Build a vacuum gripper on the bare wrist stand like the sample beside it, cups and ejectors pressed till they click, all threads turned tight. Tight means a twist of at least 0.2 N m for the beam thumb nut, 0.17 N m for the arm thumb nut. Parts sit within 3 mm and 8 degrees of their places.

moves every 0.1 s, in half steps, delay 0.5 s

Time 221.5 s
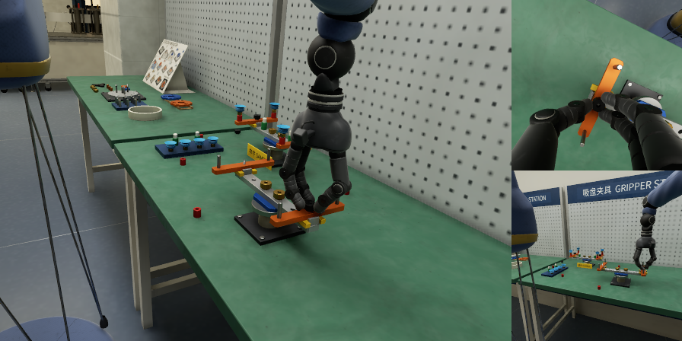C522 R531580413500600500429500570010t500483676i515517678m485514678e484464321

R494496503500594500500
R494496503500594500500
R494494503501594499500
R494496503501594499500
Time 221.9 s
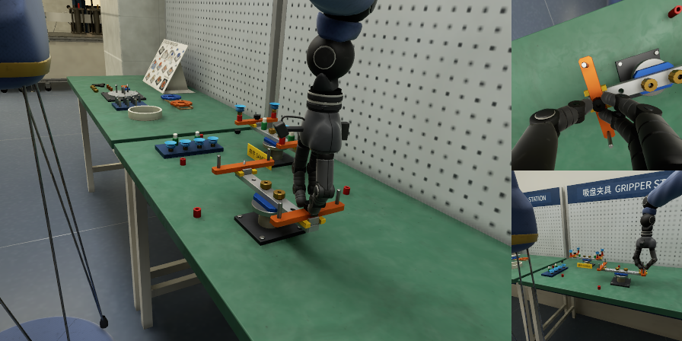C522 R530580413500600500491500600010t500483676i515517678m485514678e483464321

R496496504500592500500e501500501
R496494504500594500500
R497496503501590499500
R497496503501576499500
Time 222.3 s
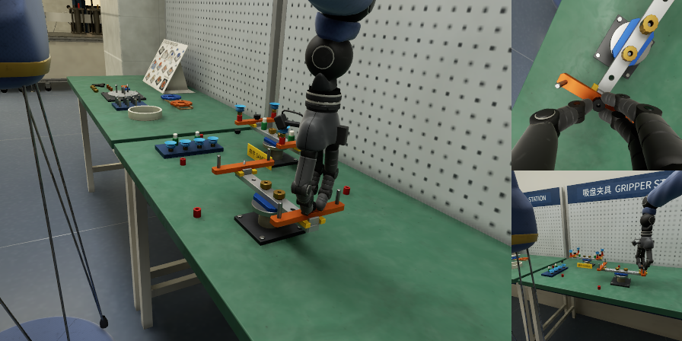C522 R530580413500600500558500581010t500483676i515517678m485514678e483465321

R497494503500560500500
R497494503500534500500
hold
hold
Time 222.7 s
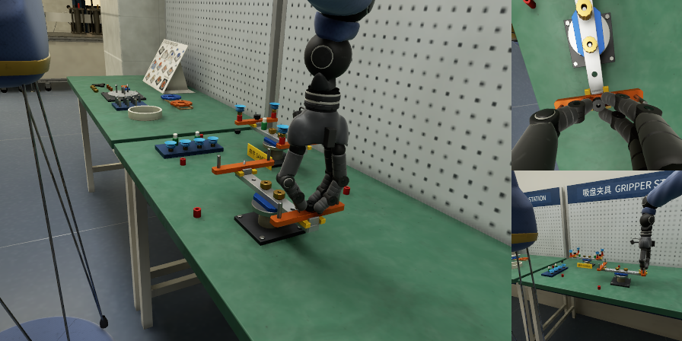C522 R529580413500600499597500524010t500483676i515517678m485514678e483465321

hold
hold
R499494501
R499492501
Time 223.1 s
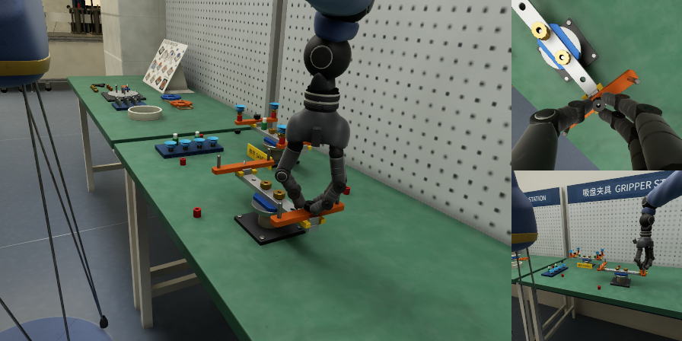C522 R529580413500600500598500479010t500483676i515517678m485514678e483466321

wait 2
R499492501500498500500t500509496i500493497m500493497
R499492501500492500500t500501500i500499500m500499500
R499492501500478500500t500499500i500501500m500502500e501494501
R499492501500462500500t500498500i500503500m500503500e501494501
R497494500500440500500t500497499i500504499m500504499e500498500
R497494500500418500500t500497499i500505500m500507500
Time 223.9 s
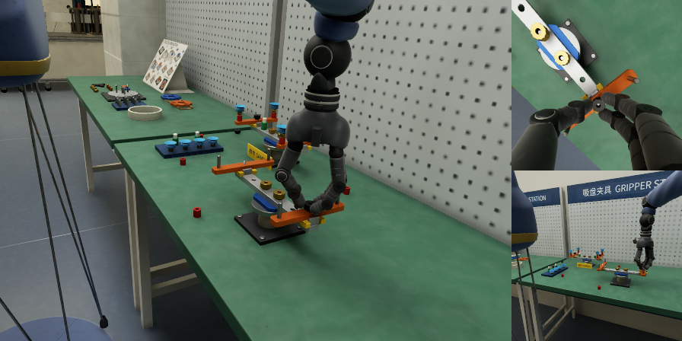C522 R529580413500600500598500479010t500483676i515517678m485514678e483466321

R497494500500410500500t500497499i500503500
R497496500499408499500t500498500
R497498500499408499500m500501500
R497496500499408501500e503496503
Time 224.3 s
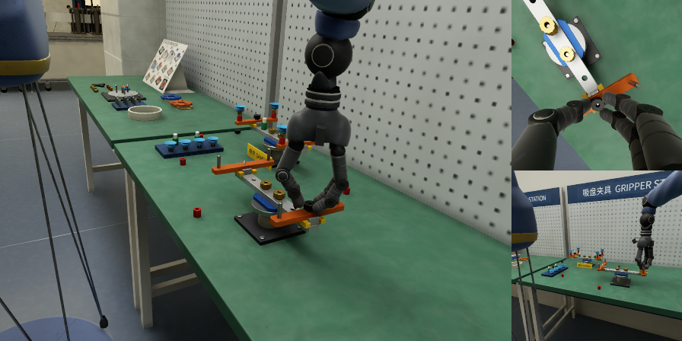C522 R529579413500600500600500496016t500479677i515518678m485516678e483465321

R497496500499408501500
R499496501500408500500
R500496500499408499500
R500496500499408499500e503496503
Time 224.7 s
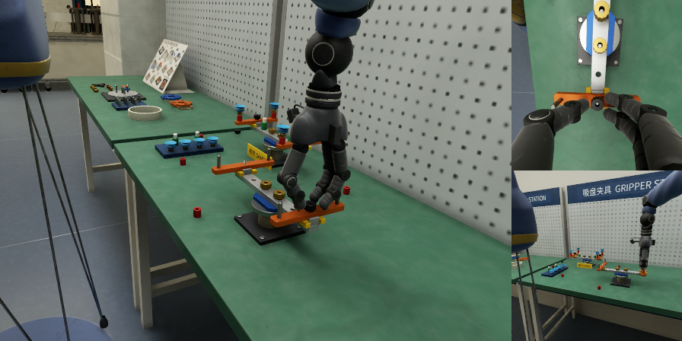C522 R530578413501600500582499557024t500476676i515522678m485523678e483465321

R499498501500406500500
R498496504500404500500
R499496501497402500500
R499496501497404500500
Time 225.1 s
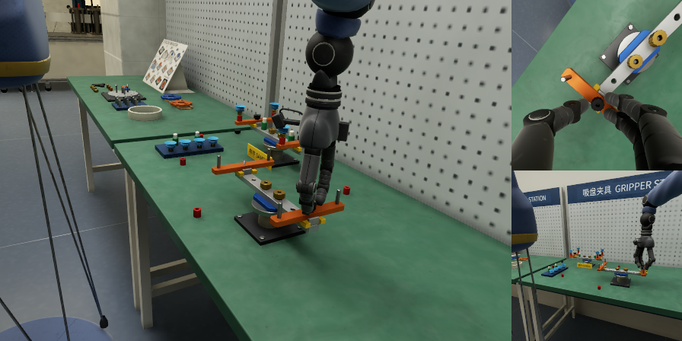C522 R530578413500600500526500597025t500475676i515523678m485523678e483464321

R497496503500404500500e500496500
R497498503500404500500
R497496503500404500500
R497498503500404500500
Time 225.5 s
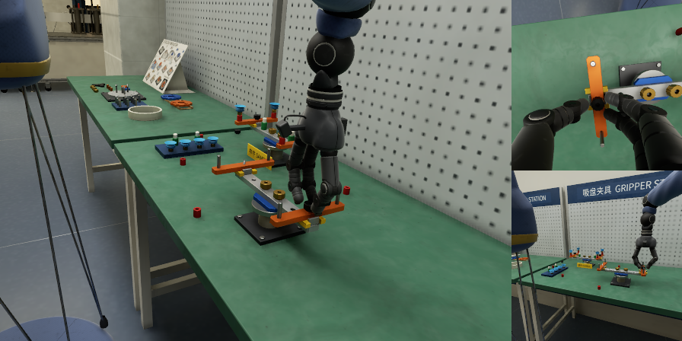C522 R530578413500600500456500590025t500475676i515523678m485523678e483464321

R497496503499404499500
R497496503499404499500e503496503
R497496503500404500500
R496496501500404500500
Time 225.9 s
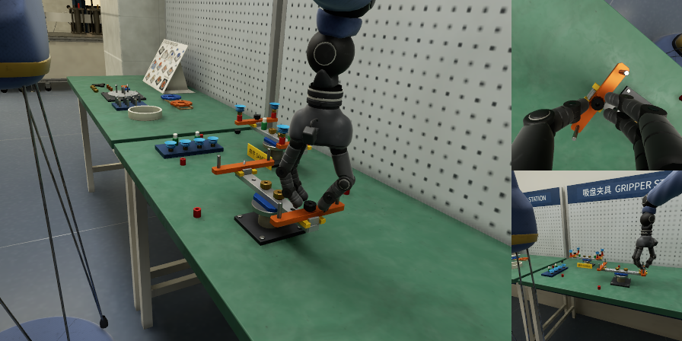C522 R530578413500600500407500537025t500475676i515523678m485523678e484463321

R494498500497404500500
R496496501497404500500e503498503
R497496503500404500500
R496496501500404500500
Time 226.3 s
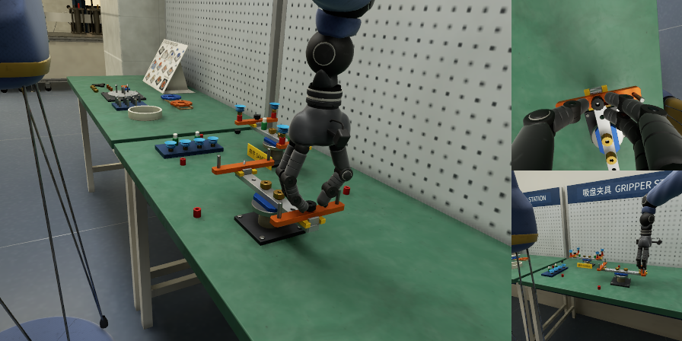C522 R530578414500600500406500466025t500475676i515523678m485523678e484463322

R494498500500404500500e500496500
R496498501500404500500
R497498500500406500500
R496500498500408500500
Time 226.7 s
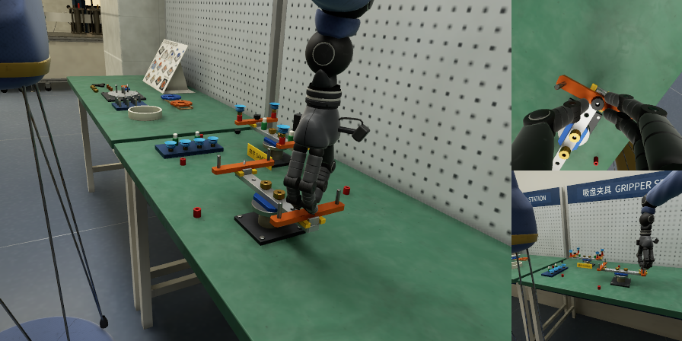C522 R530578414500600499453500412025t500475676i515523678m485523678e485463322

R496500498499418499500
R496498501499432499500
R496498501499456501500
hold
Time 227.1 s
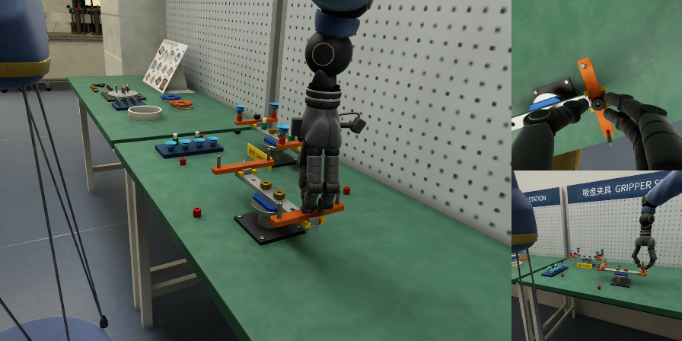C522 R530579414500600500524500403025t500475676i515523678m485523678e484462322

R497498500500498500500
hold
hold
hold
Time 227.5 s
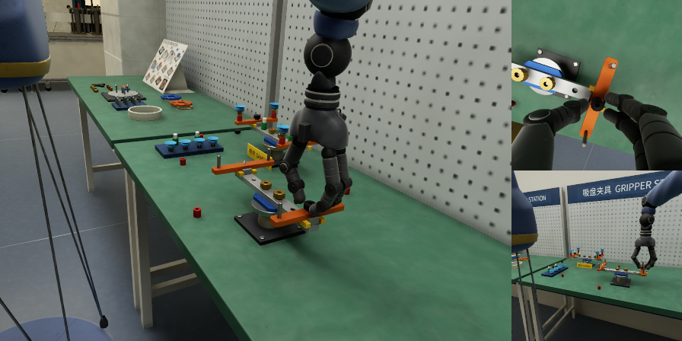C522 R530579414501600500576499435025t500475676i515523678m485523678e484462321

hold
hold
hold
R496498501t500505500i500496500m500495500
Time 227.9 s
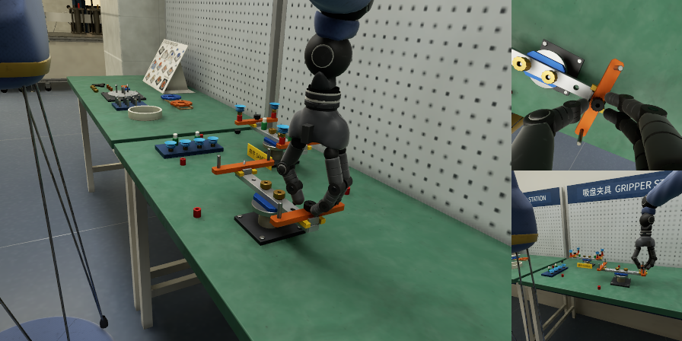C522 R529579414500600500581500441025t500475676i515523678m485523678e484463321

hold
Rt500505500i500496500m500495500
Rt500505500i500496500m500495500
R497496500500502500500t500499500i500495500m500495500
R497498500500506500500t500499500i500501500m500495500
R499498501500510500500t500510497i500494498m500494498
R497498503500518500500t500527488i500482492m500483492
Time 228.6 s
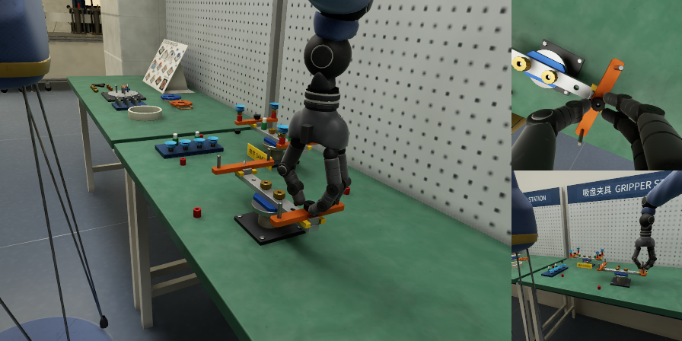C522 R529579414500600500581500441017t500479677i515519678m485519678e484463321

R497496503500538500500t500539478i500471486m500473486e501498501
R499496501500558500500t500533482i500475489m500477488
R499496501501576499500i500475489m500476488
R500494500500590497500t500537478i500472486m500472485
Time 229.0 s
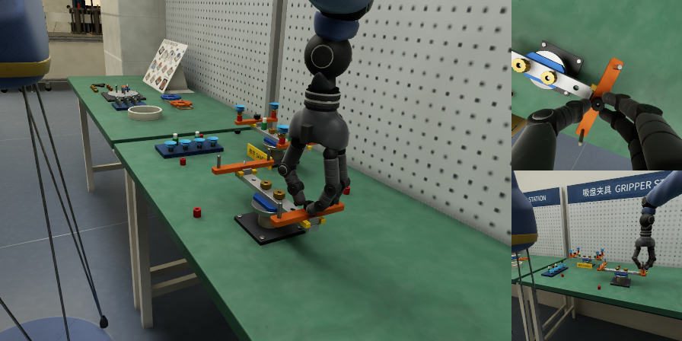C522 R529580413500600500579500438015t500479677i515518678m485515679e484463321

R500494500500594500500t500541474i500468484m500469483e503500503
R500494500500596500500
R500494500501596499500
R499494499501596499500
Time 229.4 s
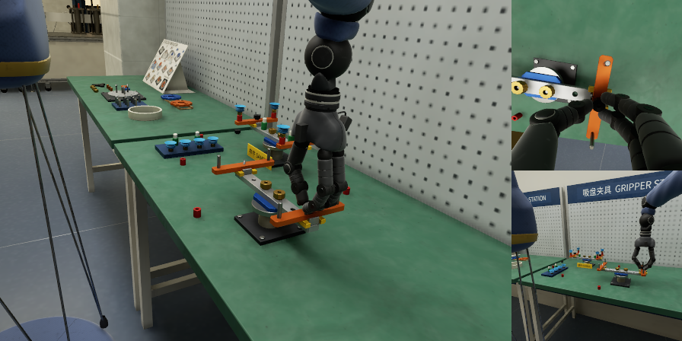C522 R529580414500600500554500416009t500483676i515516677m485513677e485462322

R499494499500596500500e500500500
R499494499500596500500
R497494497500598500500
R497494497501596499500
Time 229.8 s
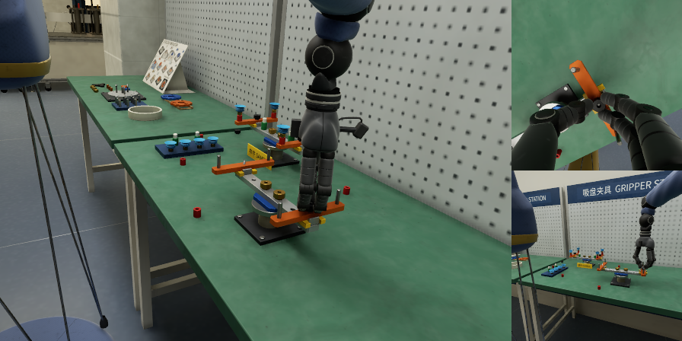C522 R530580414500600500485500401008t500483676i515515677m485513677e485463322

R496494498501596499500e497498497
R496494498500596500500
R496494498500596500500
R496494498500596500500
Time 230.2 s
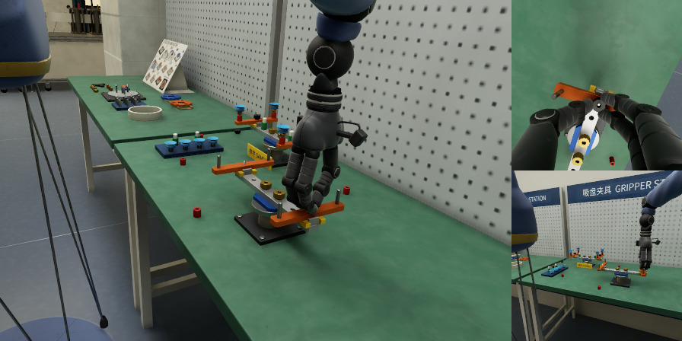C522 R530580414500600500423500436008t500483676i515515677m485513677e485463322

R496494498501598499500
R494494500501594499500e496498496
R496494501500580500500
R496494501500562500500
